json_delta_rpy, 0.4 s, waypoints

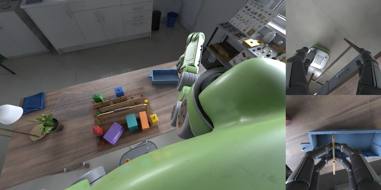R 454 -589 131, 2 2 -100, 48 88 3, 0, tips 18 -6 146, 18 7 146, -18 7 146, -18 -6 146. L 63 597 125, 0 0 -100, 89 45 0, 126, tips 18 74 147, 18 -74 147, -18 -74 147, -18 74 147. Base. Head -30 60. Camera 90 -34 772, 43 -25 -87, -50 -87 0

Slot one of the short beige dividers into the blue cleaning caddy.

{"right": {"position": {"x": -0.6, "y": 3.1, "z": -6.2}, "thumb": {"thumb_x": 0.0, "thumb_y": 28.2, "thumb_z": -19.6}, "index": {"index_x": 0.0, "index_y": -41.1, "index_z": -31.0}, "middle": {"middle_x": 0.0, "middle_y": -40.8, "middle_z": -31.0}, "ring": {"ring_x": 0.0, "ring_y": 38.5, "ring_z": -30.5}}, "left": {"position": {"x": 0.0, "y": 0.2, "z": 0.0}, "rotation": {"roll": -0.1, "pitch": 0.0, "yaw": 0.0}}, "base": {"forward": 0.1, "left": 0.0, "turn_left": 0.0}}
